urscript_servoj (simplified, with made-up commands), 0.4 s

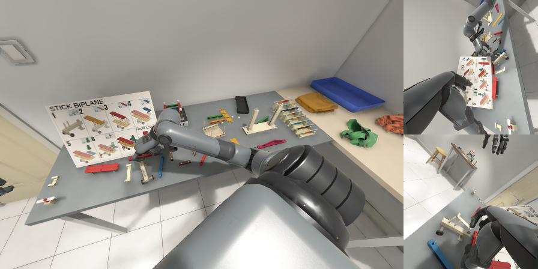R joints 17 34 -28 124 50 -73 -21, 502 -68 103, 15 3 -99, 36 93 8, 23, tips 17 19 108, 26 73 109, 6 44 75, -13 40 67. L joints -52 92 57 135 110 -36 -52, 479 301 284, 54 6 -84, -31 94 -13, 96, tips 17 13 122, 29 -106 123, 6 -107 125, -18 -107 121. Torso joints 637. Base. Camera 112 -49 610, 52 -41 -75, -62 -78 0
right: servoj([0.2889, 0.6018, -0.4858, 2.1563, 0.8796, -1.2767, -0.3687])
right: rq_move(194)
right: set_thumb([0.017, 0.019, 0.108])
right: set_index([0.026, 0.073, 0.109])
right: set_middle([0.006, 0.044, 0.075])
right: set_ring([-0.013, 0.040, 0.067])
left: servoj([-0.9107, 1.6008, 0.9894, 2.3602, 1.9142, -0.6362, -0.9142])
left: rq_move(0)
left: set_thumb([0.017, 0.013, 0.122])
left: set_index([0.029, -0.106, 0.123])
left: set_middle([0.006, -0.107, 0.125])
left: set_ring([-0.018, -0.107, 0.121])
set_torso([0.637])
set_base([0.000, 0.000, 0.0000])

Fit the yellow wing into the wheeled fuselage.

right: servoj([0.0750, 0.7515, -0.2298, 2.3085, 1.0633, -1.3298, -0.4588])
right: rq_move(193)
right: set_thumb([0.017, 0.019, 0.107])
right: set_middle([0.006, 0.044, 0.074])
left: servoj([-0.9111, 1.6008, 0.9896, 2.3608, 1.9124, -0.6359, -0.9126])
set_base([0.000, 0.000, 0.0002])
